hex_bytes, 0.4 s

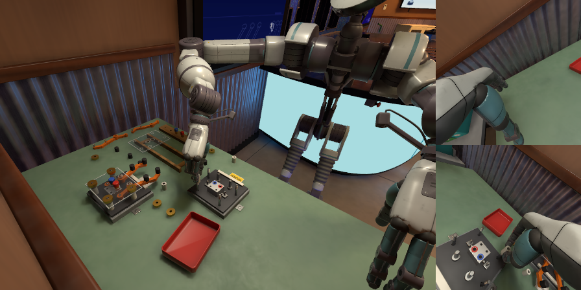R -51 498 552, -1 100 -5, -31 -5 -95, 2, tips 21 43 153, 24 75 155, 9 55 78. L 311 359 221, -1 100 0, 55 1 84, 119, tips 21 14 152, 30 -130 154, 6 -130 154. Base. Camera 600, 2 56 83, 100 -4 0

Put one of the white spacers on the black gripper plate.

8007F390A800800800FFF800800800800800800800800800800800800800800800000800800800800800800800800800800800800
